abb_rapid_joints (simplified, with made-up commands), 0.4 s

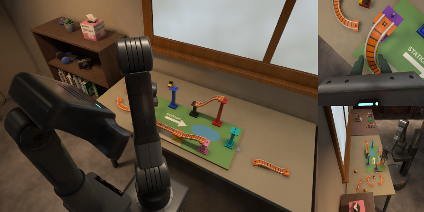R joints -43 29 107 13 25 -14, 413 275 906, 18 30 -94, 73 -68 -7, 38. Torso joints 437. Base. Camera -217 -216 1706, 61 38 -70, 51 -86 -2
MoveAbsJ [-43.3,28.8,106.9,12.8,25.0,-13.8], v10, fine, tool0;
g_MoveTo 37.6;
Set_torso [436.8];
Set_base [0.0,0.0,0.0];

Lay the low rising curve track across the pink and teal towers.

MoveAbsJ [-43.2,28.8,106.7,13.3,25.3,-14.4], v10, fine, tool0;
g_MoveTo 43.1;
Set_base [0.0,0.2,0.0];
